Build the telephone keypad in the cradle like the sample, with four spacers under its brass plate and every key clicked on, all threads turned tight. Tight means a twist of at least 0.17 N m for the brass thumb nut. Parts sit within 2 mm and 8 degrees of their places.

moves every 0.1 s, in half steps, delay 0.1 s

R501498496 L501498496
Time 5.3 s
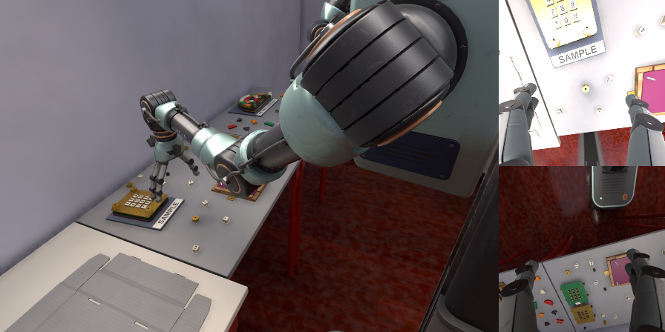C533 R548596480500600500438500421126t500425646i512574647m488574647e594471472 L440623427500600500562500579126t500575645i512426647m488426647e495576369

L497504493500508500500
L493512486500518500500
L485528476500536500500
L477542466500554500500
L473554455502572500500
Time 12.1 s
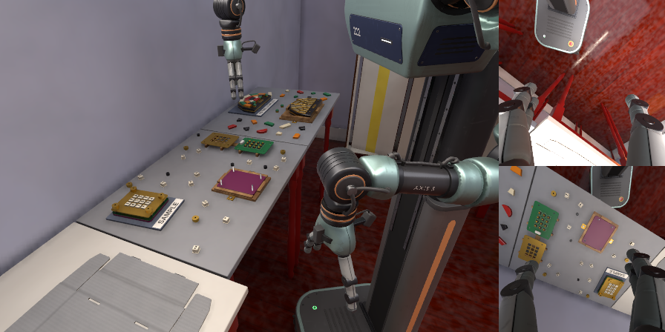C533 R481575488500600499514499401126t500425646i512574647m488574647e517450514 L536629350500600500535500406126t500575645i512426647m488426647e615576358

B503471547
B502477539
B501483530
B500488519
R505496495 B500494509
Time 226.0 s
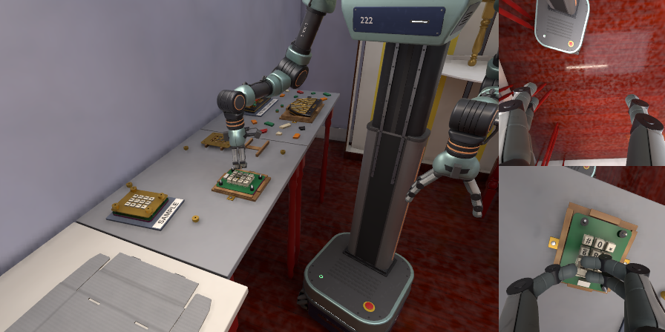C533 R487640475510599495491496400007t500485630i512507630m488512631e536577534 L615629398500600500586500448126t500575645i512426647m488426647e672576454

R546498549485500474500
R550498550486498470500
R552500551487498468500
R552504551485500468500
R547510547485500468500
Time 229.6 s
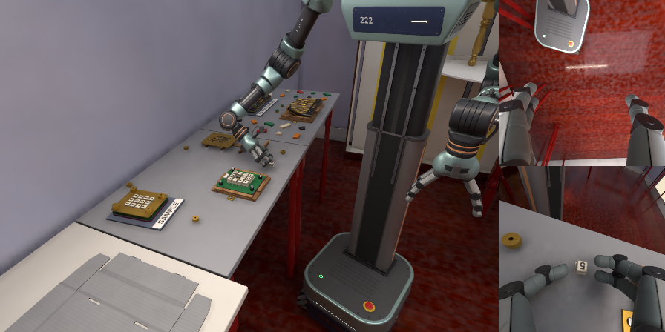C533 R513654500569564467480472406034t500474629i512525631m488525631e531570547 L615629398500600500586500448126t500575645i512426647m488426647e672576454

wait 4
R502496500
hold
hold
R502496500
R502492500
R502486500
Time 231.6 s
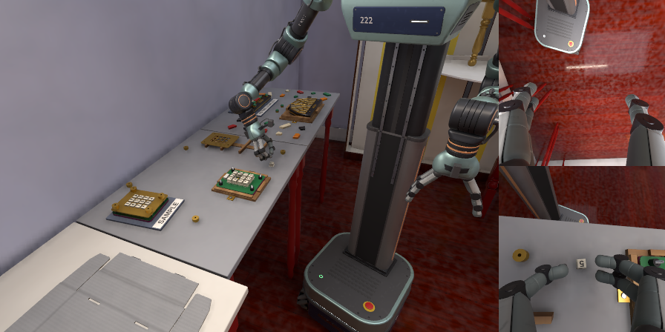C533 R512648500538589475460491409035t500474630i512525631m488525631e539560569 L615629398500600500586500448126t500575645i512426647m488426647e672576454

R502496498531532534500
R500498498530530531500
R498498500527526527500
R498498500520520521500
R500498500513514515500
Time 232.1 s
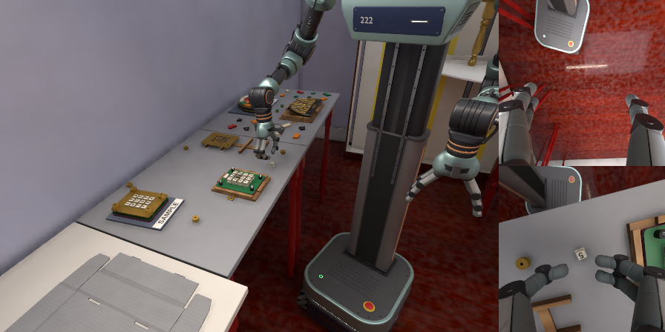C533 R511647500508599492439499420035t500474630i512525631m488525631e550564566 L615629398500600500586500448126t500575645i512426647m488426647e672576454

R500500500508508508500
hold
R500500500502500500500
hold
R502498500
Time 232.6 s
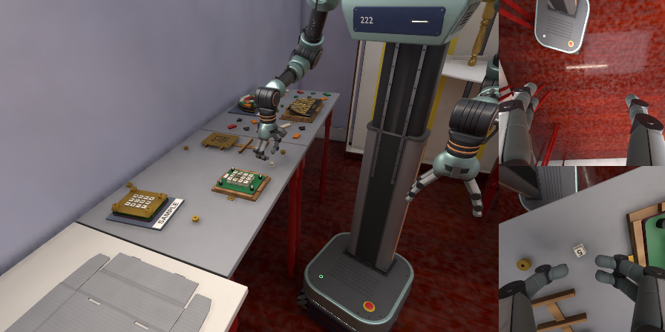C533 R511647500500600499434499425035t500474630i512525631m488525631e555568563 L615629398500600500586500448126t500575645i512426647m488426647e672576454

hold
hold
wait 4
R502502498500494502500t500505500i500495500m500495500
R504506499500486502500
R507514497500484500500t500502500i500498500m500498500
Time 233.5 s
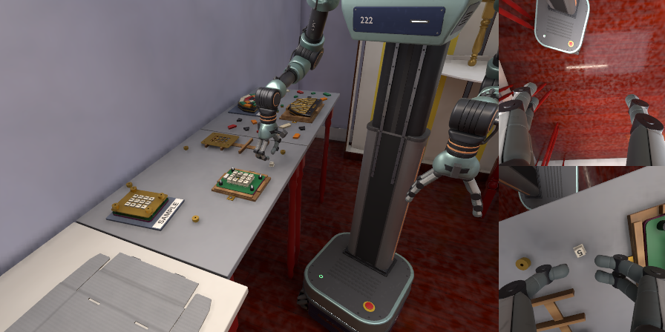C533 R511648500499600499437499423031t500476630i512523631m488524631e556568563 L615629398500600500586500448126t500575645i512426647m488426647e672576454

R507520497500484500500t500502498i500499499m500499499
R503522497500490500500t500501500i500499500m500498500
R502522498t500500499m500498499
R500518500t500500499i500497500m500498500
R500514500t500499500i500500501m500500501
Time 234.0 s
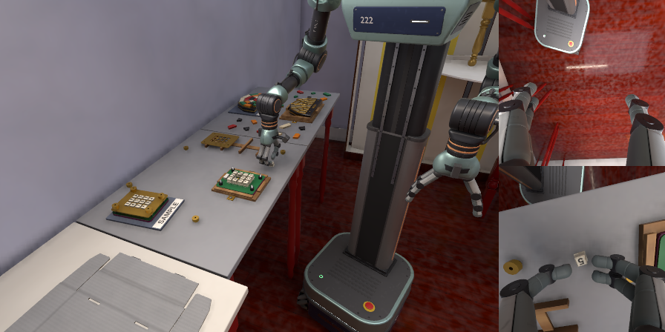C533 R512654500500600499444499417026t500478629i512521631m488520630e559570559 L615629398500600500586500448126t500575645i512426647m488426647e672576454

Rt500502500i500499500m500499500
Rt500501501m500500501
hold
hold
Rt500504500i500496500m500496500
Rt500505500i500495500m500494500
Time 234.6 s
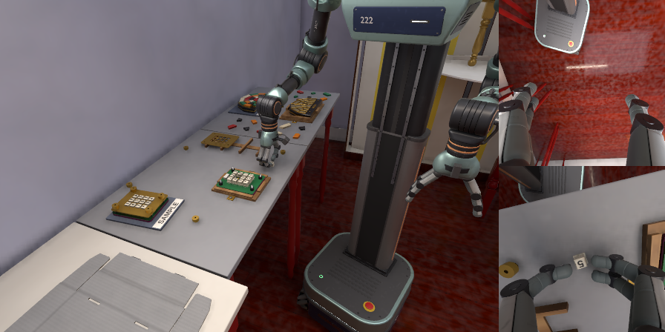C533 R512655500500600499444499417023t500479629i512519631m488520631e559571558 L615629398500600500586500448126t500575645i512426647m488426647e672576454

Ri500495500
Rt500503500i500495500m500494500
Rt500503500i500495500m500494500
Rt500503500i500495500m500494500
Rt500503500i500495500m500494500
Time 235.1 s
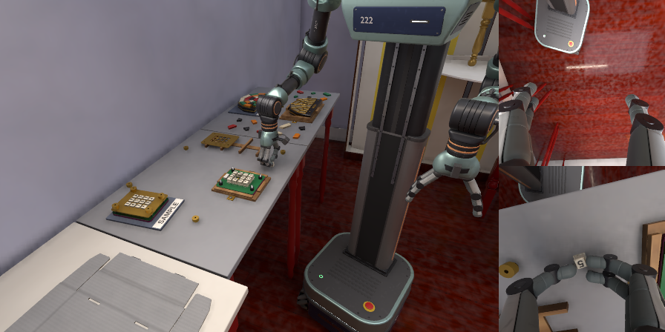C533 R512655500500600499444499417010t500485629i512512631m488512631e559571558 L615629398500600500586500448126t500575645i512426647m488426647e672576454

Rt500499500i500499500m500494500
Rt500500499i500499499m500499499
Rt500502498i500497498m500499498
hold
Rt500503499i500497499
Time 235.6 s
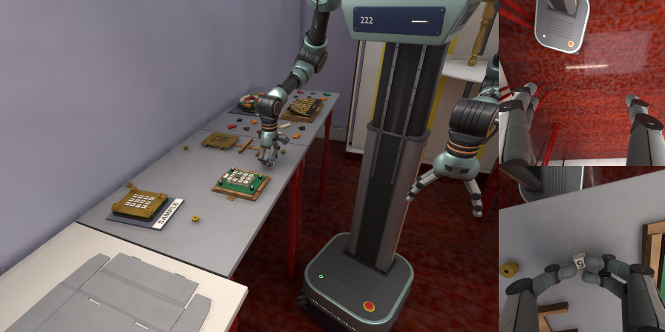C533 R512655500500600499444499417007t500485630i512511631m488506629e559571559 L615629398500600500586500448126t500575645i512426647m488426647e672576454

Rm500499500
hold
Ri500496498
hold
R500490500
R500478500
R498464498
R494452492
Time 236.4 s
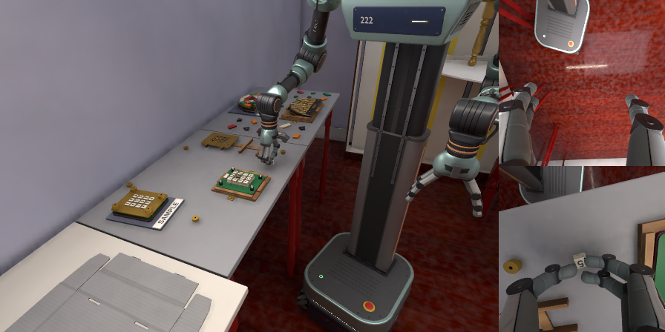C533 R511651500500600499444499417006t500485630i512511631m488506630e558569560 L615629398500600500586500448126t500575645i512426647m488426647e672576454

R476450478
R456456459500502500500
R436470438
R422484427500502500500
R421492425
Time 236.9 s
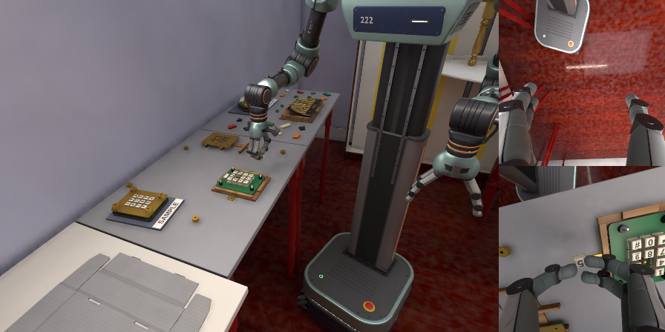C533 R500641489500600499443499418006t500485630i512511631m488506630e550572554 L616629398500600500586500448126t500575645i512426647m488426647e672576454

R423494425500502500500
R434498436
R448502449500502500500
R465510465500502502500
R480514481
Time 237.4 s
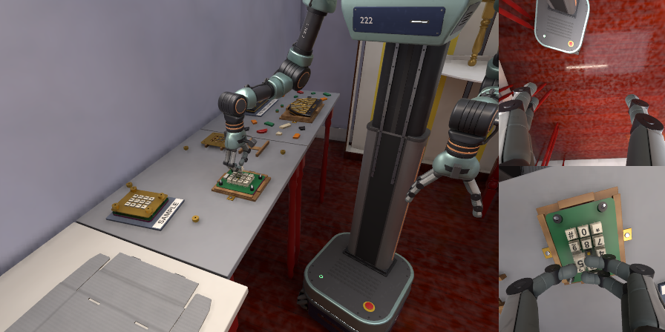C533 R481642471500600499442499419006t500485630i512511631m488506630e537578528 L615629398500600500586500448126t500575645i512426647m488426647e672576454

R494516492
R500516500
R502512502
R502508500
hold
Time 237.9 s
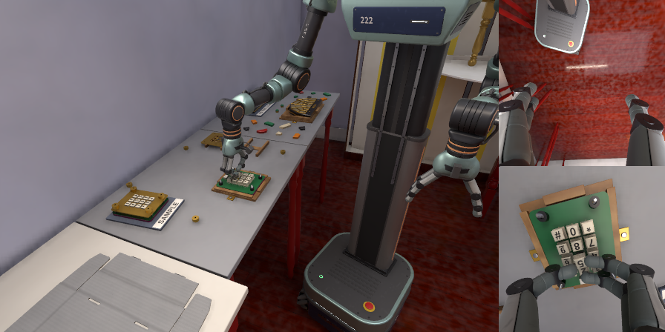C533 R480646470500600499442499419006t500485630i512511631m488506630e537578526 L615629398500600500586500448126t500575645i512426647m488426647e672576454

hold
hold
hold
R502498502
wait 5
R503498503500508500500
R503500503500514500500
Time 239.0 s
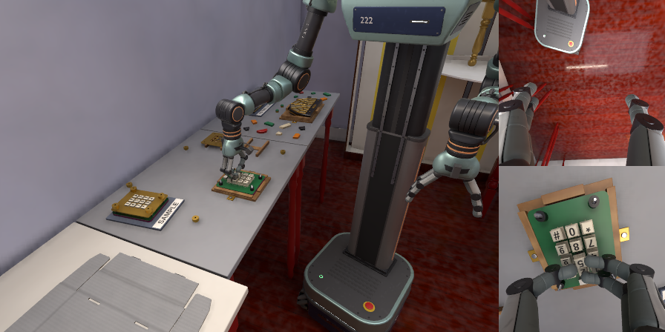C533 R480646470500600499441499419006t500485630i512511631m488506630e537578525 L615629398500600500586500448126t500575645i512426647m488426647e672576454

R503502503500512500500
R503504503500510500500
R502504502
R502504500
hold
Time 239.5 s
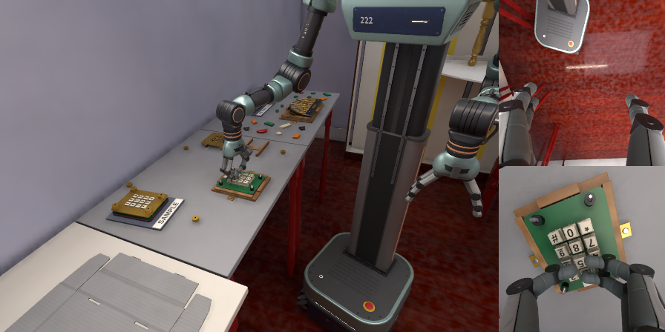C533 R480648470500600499434499425006t500485630i512511631m488506630e537578526 L615629398500600500586500448126t500575645i512426647m488426647e672576454

hold
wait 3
Rt500501499i500498499
R502498500500498500500t500501500i500499500
Rt500498500i500502500m500502500
R502498502500502500500t500497500i500503500m500503500
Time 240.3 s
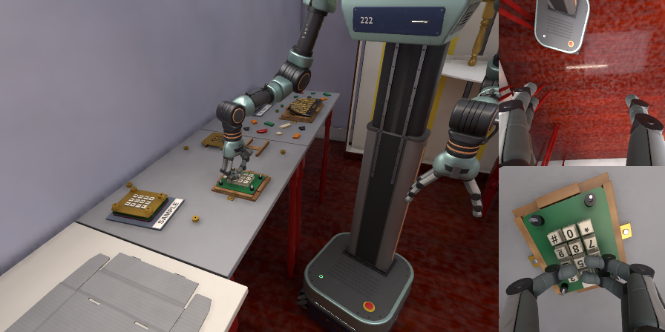C533 R480648470500600499435499424006t500485630i512511631m488506630e537578525 L615629398500600500586500448126t500575645i512426647m488426647e672576454

R502496502t500495500i500505500m500505500
R502494500500500500500t500489500i500511500m500516501
R507480497500494500500t500483502i500517500m500523501
R513466495500488500500t500482507i500522507m500526509
R529456488500474500500t500486507i500516506m500519508
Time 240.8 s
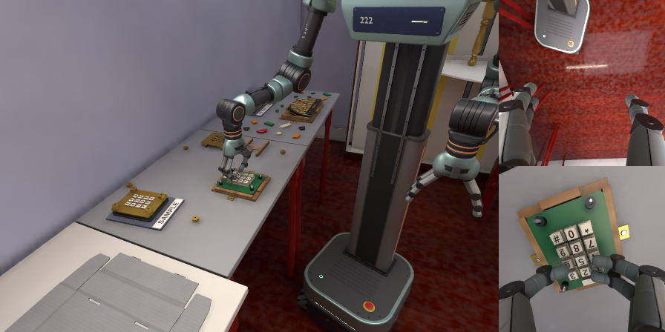C533 R481645470500600499436499423035t500472631i512524632m488523631e537578526 L615629398500600500586500448126t500575645i512426647m488426647e672576454

R541458483500464500500i500510506
R538474484500468500500i500504502
R525494489500480500500
R513502495500490500500
R504506499
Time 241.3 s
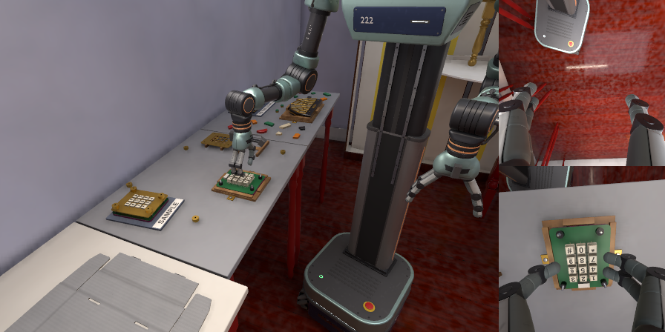C533 R489639466500600499457499410060t500461637i512538638m488537638e543580525 L616629398500600500586500448126t500575645i512426647m488426647e672576454

hold
hold
hold
R502498502
hold
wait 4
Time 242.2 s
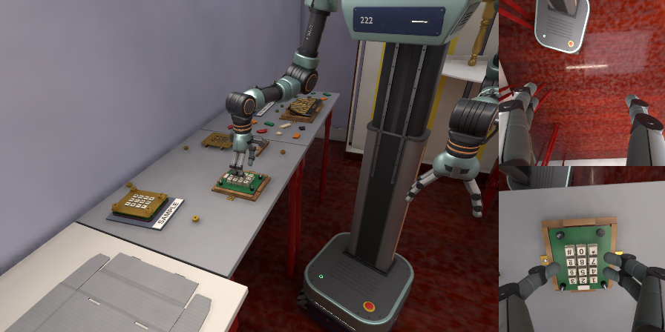C533 R489640466500600499457499410060t500461637i512538638m488537638e543580524 L615629398500600500586500448126t500575645i512426647m488426647e672576454

hold
R479502491495500503500
R457506480491500504500
R448508476490500506500
R451510479490500506500
R472510490493500503500
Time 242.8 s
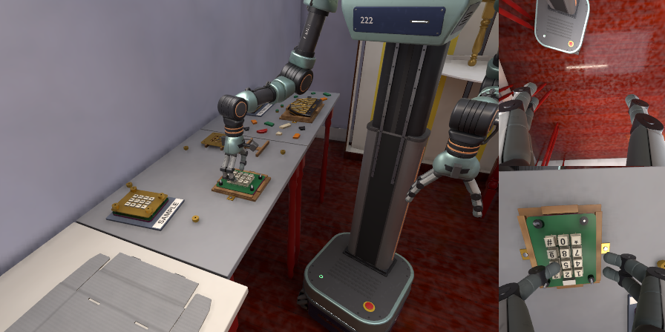C533 R480641462497600493457493410060t500461637i512538638m488537638e538579522 L615629398500600500586500448126t500575645i512426647m488426647e672576454

R492510498
R504510501
R504514501
R502532500
R500548498
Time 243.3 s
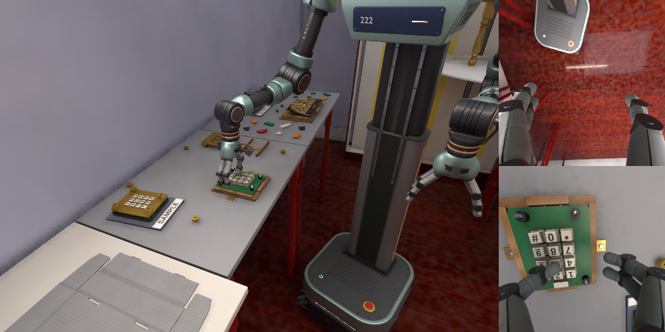C533 R477645461496600491457490410059t500462636i512538638m488537638e536579521 L616629398500600500586500448126t500575645i512426647m488426647e672576454

R502546500t500499502
Rt500498505
Rt500496507
R499530496t500495509
R499502496t500493510
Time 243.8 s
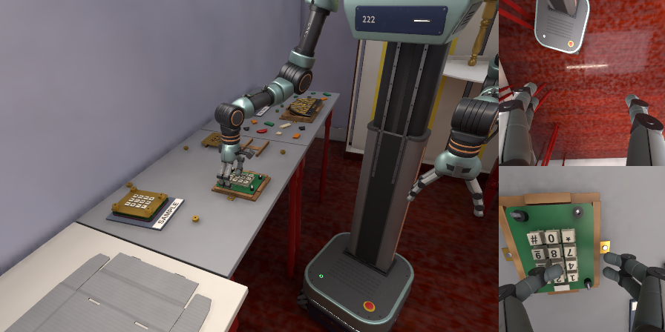C533 R477647461496600494457493410054t500466630i512538638m488537638e536578518 L616629399500600500586500448126t500575645i512426647m488426647e672576454

R502474500t500492510
R507468506t500492506
R514474509
R528478514t500501498
R541482519500500500500t500502497
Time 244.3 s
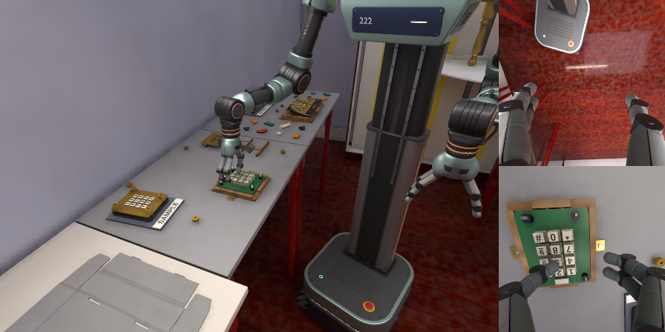C533 R479642461496600492457491410063t500458641i512538638m488537638e537579522 L615629398500600500586500449126t500575645i512426647m488426647e672576453

R543490518509500496500
R538496515514500493500t500501498
R526498510512500494500
R518500510
R511500507
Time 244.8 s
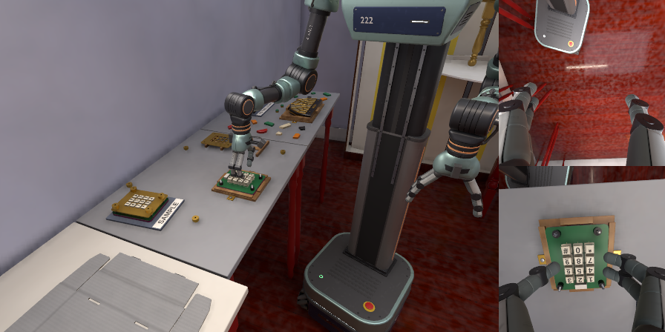C533 R489640466500600499457499410060t500461637i512538638m488537638e543580524 L615629398500600500586500448126t500575645i512426647m488426647e672576454

hold
hold
hold
hold
Rt500498501i500502501m500502501
Rt500490506i500510506m500510506
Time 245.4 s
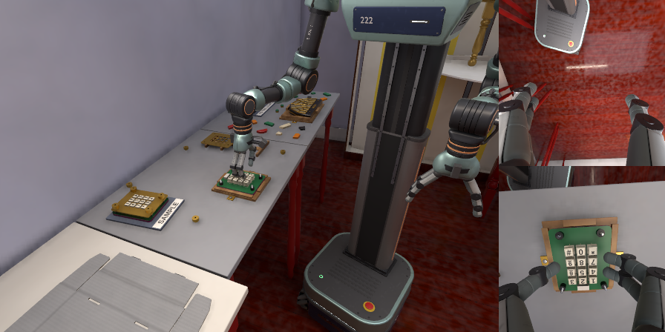C533 R489640466500600499457499410060t500461637i512538638m488538638e543580524 L615629398500600500586500448126t500575645i512426647m488426647e672576454

Rt500477510i500520509m500520509
Rt500470508i500527508m500527508
Rt500475503i500523504m500523504
hold
Rt500494499i500509499m500509499
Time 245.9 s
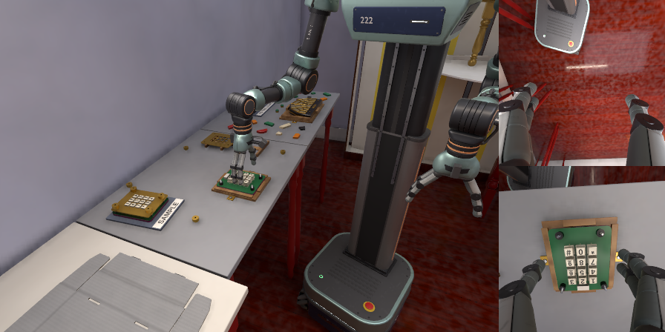C533 R489640466500600499457499410122t500429647i512568648m488567648e543580524 L615629398500600500586500448126t500575645i512426647m488426647e672576454

Rt500498499
Rt500498499
R498496498498500502500t500499500
R493494494493500505500t500499500
R486490489486500507500
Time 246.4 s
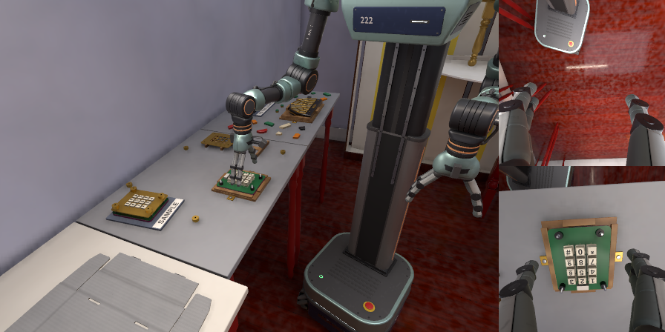C533 R489640466500600499457499410126t500425645i512574647m488574647e543580524 L615629398500600500586500448126t500575645i512426647m488426647e672576454

R477484483480500508500
R470482479475500511500
R466482478472500514500
R466484478472500514500
R470488479475500513500
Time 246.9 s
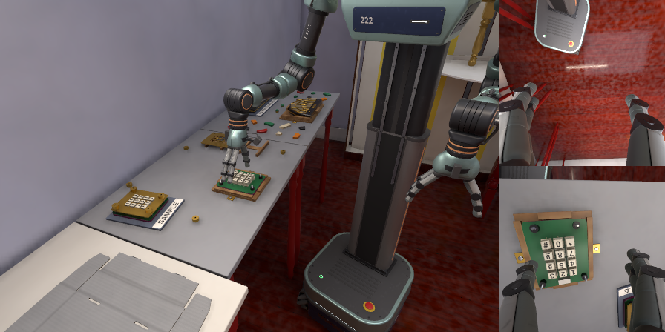C533 R481636460490597479458477412126t500424646i512574647m488574647e541579531 L615629398500600500586500448126t500575645i512426647m488426647e672576454

R477492483477500509500
R482494488484500507500
R491496494490500506500
hold
R502498500
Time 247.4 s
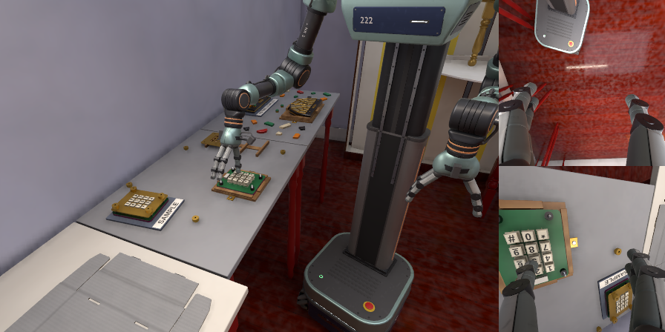C533 R475634455482591463461459418126t500424646i512574647m488574647e539577536 L615629398500600500586500448126t500575645i512426647m488426647e672576454

hold
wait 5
R502504500
R502508500
R502508500
R502508500
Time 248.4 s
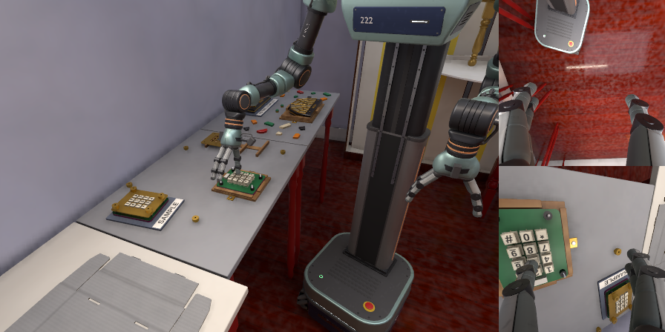C533 R475635455482591463461458418126t500424646i512574647m488574647e539577535 L615629398500600500586500448126t500575645i512426647m488426647e672576454

R502510502
R502512502t500501500
R502518502
R502520500
R502524500
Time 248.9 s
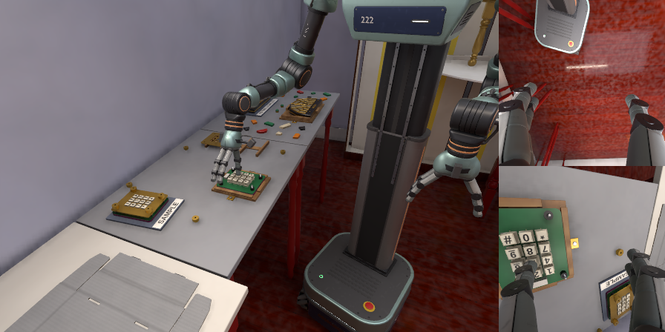C533 R475637455482592464461460417126t500423645i512574647m488574647e539578533 L616629398500600500586500448126t500575645i512426647m488426647e672576454

R502526502t500503501
hold
hold
hold
Rt500504502
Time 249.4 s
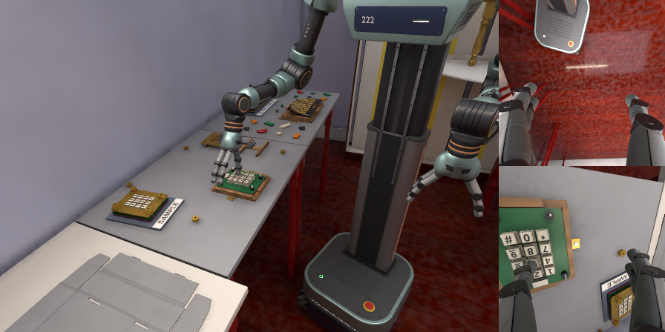C533 R475637455483592466461462416126t500424645i512574647m488574647e539578532 L616629398500600500586500448126t500575645i512426647m488426647e672576454

hold
hold
hold
hold
R502514502t500504502
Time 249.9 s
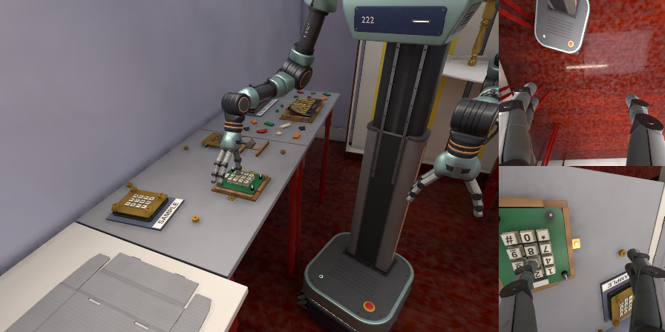C533 R475637455483593466461462416126t500424645i512574647m488574647e539578532 L616629398500600500586500448126t500575645i512426647m488426647e672576454

R502504502
R500496502
R500492500
R502492500
R502490500493500503500t500500499
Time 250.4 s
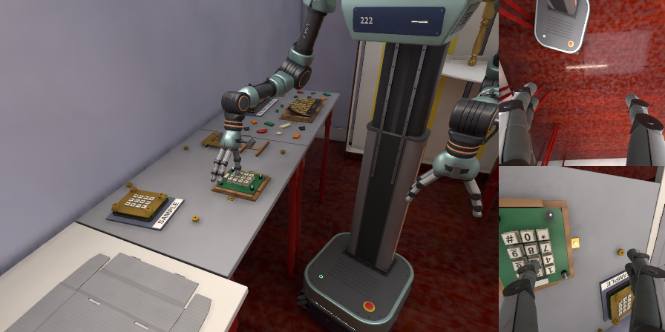C533 R475636455483592464461460417126t500428647i512574647m488574647e539578534 L615629398500600500586500448126t500575645i512426647m488426647e672576454

R503488505487500505500t500498499
R506488510481500510500t500497499
R505490507486500507500
hold
hold
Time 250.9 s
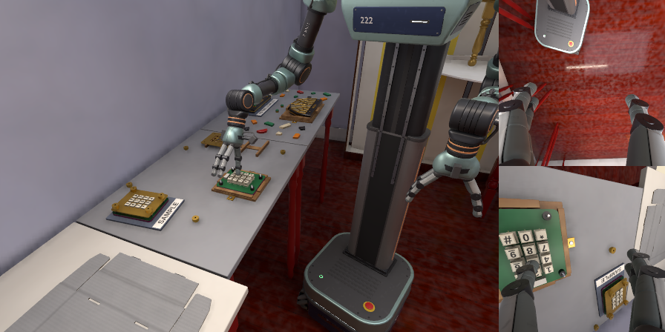C533 R475634456478586454463449422126t500425646i512574647m488574647e540576542 L615629398500600500586500448126t500575645i512426647m488426647e672576453

hold
hold
hold
hold
R502500500
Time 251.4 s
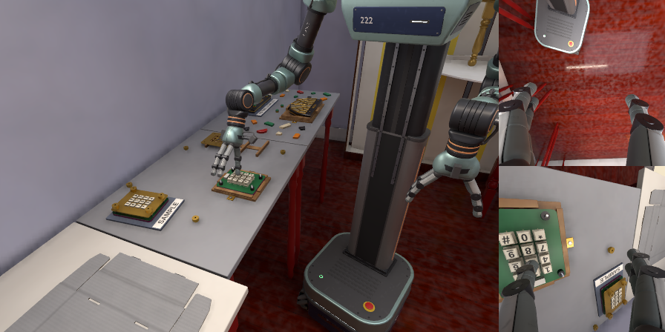C533 R475634456479586454463450422126t500425646i512574647m488574647e540576542 L615629398500600500586500448126t500575645i512426647m488426647e672576453

R502502500
R502506500
R502508500
R502512500
R500516500
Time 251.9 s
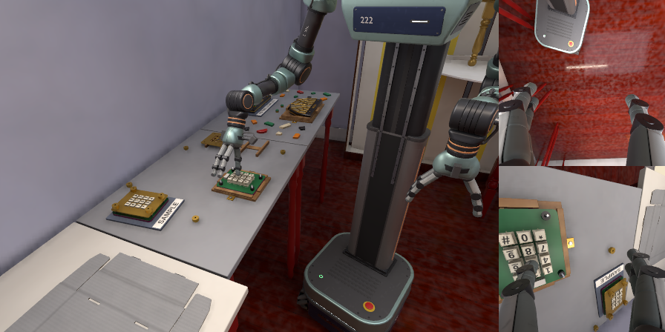C533 R475635456479586455463450422126t500425646i512574647m488574647e540576541 L615629398500600500586500448126t500575645i512426647m488426647e672576454

R500522500t500501500
R500526498
R500528500496500501500
R500528500
R500528500t500503501
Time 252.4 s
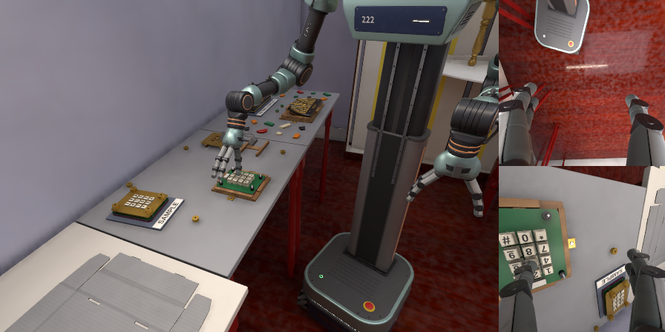C533 R475635455479588457463452420126t500423645i512574647m488574647e540577539 L616629398500600500586500448126t500575645i512426647m488426647e672576454

hold
hold
Rt500503501
hold
hold
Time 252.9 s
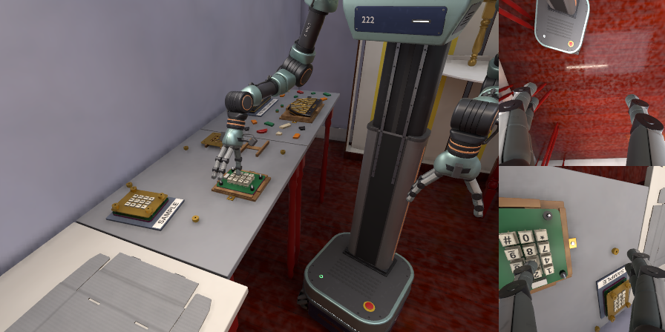C533 R475636455480589458462453420126t500424645i512574647m488574647e540577538 L616629398500600500586500448126t500575645i512426647m488426647e672576454

Rt500503502
hold
hold
Rt500503502
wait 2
Rt500504501
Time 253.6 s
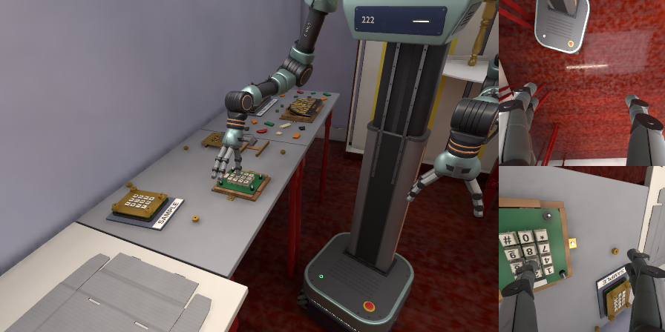C533 R475636455480589458462454420126t500424646i512574647m488574647e540577538 L616629398500600500586500448126t500575645i512426647m488426647e672576454

hold
hold
hold
hold
hold
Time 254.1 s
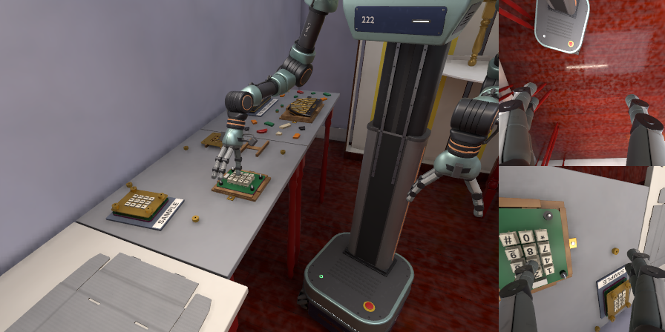C533 R475636456480589458462454420126t500425645i512574647m488574647e540577538 L616629398500600500586500448126t500575645i512426647m488426647e672576454

hold
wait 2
R498526498
R497526495
R497528495t500503502
R497528495
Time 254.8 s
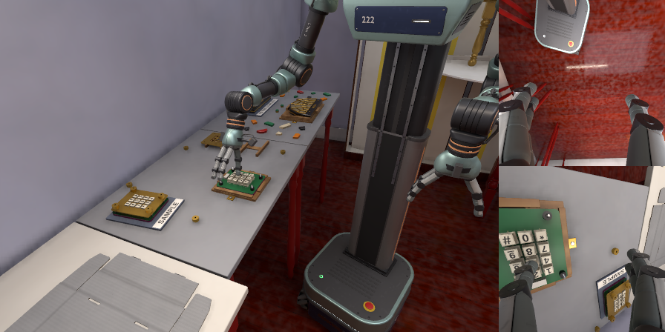C533 R475636455480589458462454420126t500424645i512574647m488574647e540577537 L616629398500600500586500448126t500575645i512426647m488426647e672576454

R497532497
R497534497
Rt500505502
Rt500506502
hold
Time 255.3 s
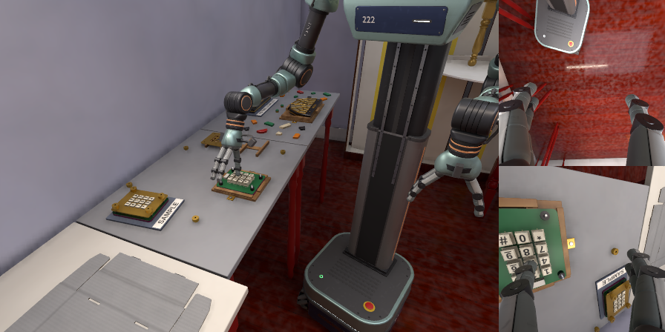C533 R475636454480589459462454420126t500423645i512574647m488574647e539577536 L616629398500600500586500448126t500575645i512426647m488426647e672576454

Rt500507502
hold
Rt500507503
Rt500507503
R500522502
R501514504t500508503
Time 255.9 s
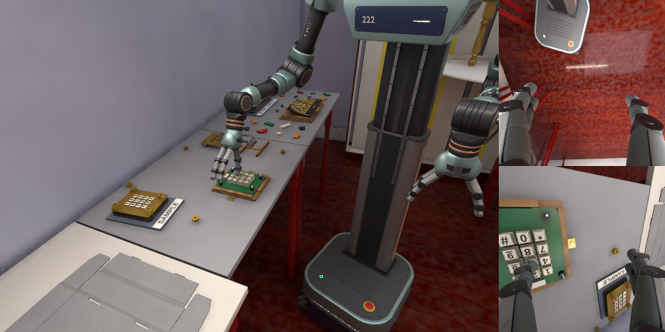C533 R475636455480589459462455419126t500424645i512574647m488574647e539577536 L616629398500600500586500448126t500575645i512426647m488426647e672576454

R502504502
R503494503
R504486501t500504502
R503480503t500498500
R507484504502500500500t500495498
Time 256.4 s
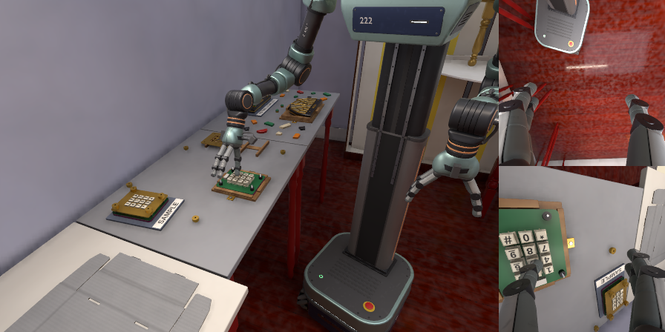C533 R475634456479587455463451422126t500431648i512574647m488574647e540576540 L615629398500600500586500448126t500575645i512426647m488426647e672576454

R513494507509500496500t500495498
R520500511518500492500
R527508518527500488500t500498499
R532514522533500483500
R536520524535500483500
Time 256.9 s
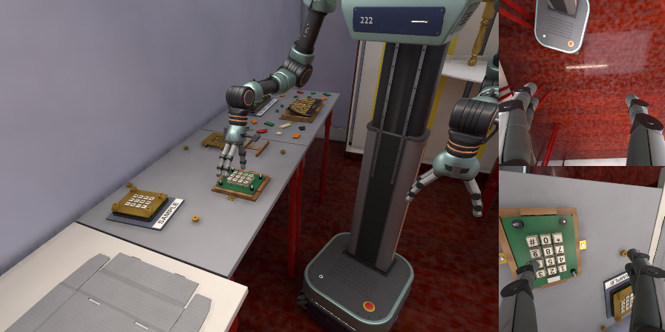C533 R480634459486594470460467415126t500425646i512574647m488574647e541577538 L615629398500600500586500448126t500575645i512426647m488426647e672576454

R536522524534500485500
R534522524532500485500
R527514518525500489500
R518508512516500493500
R509504506507500495500
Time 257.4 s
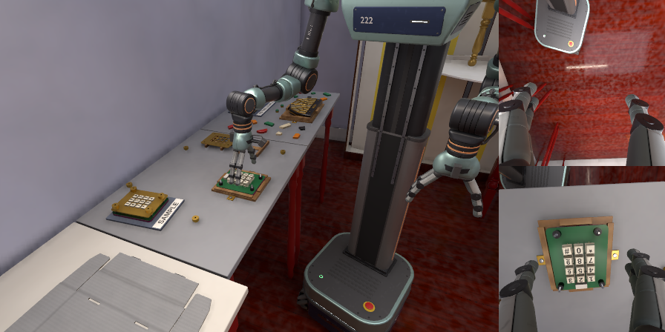C533 R489640466499600498457498410126t500425645i512574647m488574647e544580525 L615629398500600500586500448126t500575645i512426647m488426647e672576454

hold
hold
hold
hold
R496496518
R489494541
